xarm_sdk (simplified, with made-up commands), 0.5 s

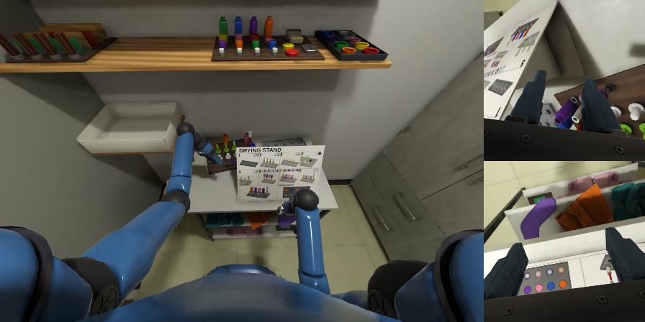R 373 -216 940, 14 0 -99, 0 100 0, 94. L 618 132 1015, -10 -52 -85, 51 70 -50, 44. Base. Head 0 52. Camera 106 1 1673, 62 0 -79, 1 -100 0
right.set_servo_cartesian([372.9, -215.9, 940.4, 179.9, 7.9, -179.9])
right.set_gripper_position(850)
left.set_servo_cartesian([617.9, 132.1, 1014.7, -149.6, 11.1, 150.6])
left.set_gripper_position(397)
base.move(0.0, 0.0, 0.0)
head.move(0.4, 51.7)

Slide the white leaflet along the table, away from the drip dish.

right.set_servo_cartesian([373.0, -215.9, 940.2, 179.9, 7.9, -179.9])
left.set_servo_cartesian([622.3, 107.9, 1019.1, -139.1, 25.2, 143.1])
